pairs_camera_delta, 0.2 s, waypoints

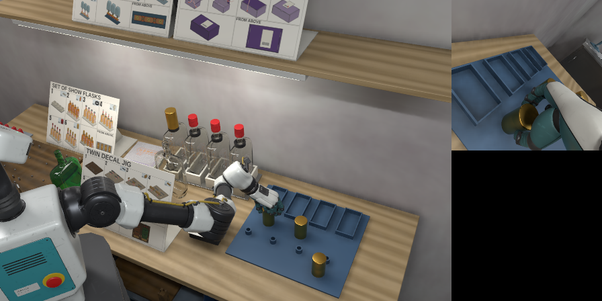R 159 225 1659, 8 76 65, 98 5 -18, 42, tips 15 17 124, 24 74 125, 7 74 125, -10 40 66, -21 39 60. Base. Camera 1328, -8 -76 -65

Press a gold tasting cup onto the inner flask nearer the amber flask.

position x=+0 y=-4 z=-3 rotation rx=-0.2 ry=-0.4 rz=+0.1 grip=-16 thumb thumb_x=+2 thumb_y=+15 thumb_z=-3 index index_x=-1 index_y=-6 index_z=-2 middle middle_x=+0 middle_y=-6 middle_z=-2 ring ring_x=+0 ring_y=+0 ring_z=-2 little little_x=-1 little_y=+1 little_z=-1 | base forward=+0 left=+0 turn_left=+0.0
